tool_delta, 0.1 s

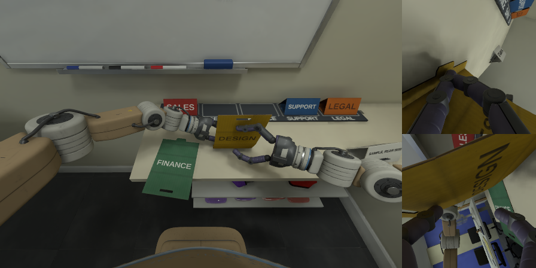R 116 364 275, -85 20 48, 0 92 -38, 66, tips 0 -41 146, 0 41 146. L 115 441 353, 92 40 -1, 38 -86 34, 0, tips 0 -16 141, 0 -25 158. Base. Head 0 50. Camera 1241, 0 77 64, 100 0 0

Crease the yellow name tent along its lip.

R536477522494500510501t500499500i500500501 L502495502501501500501t500484486i500510499 B500500500 E500500
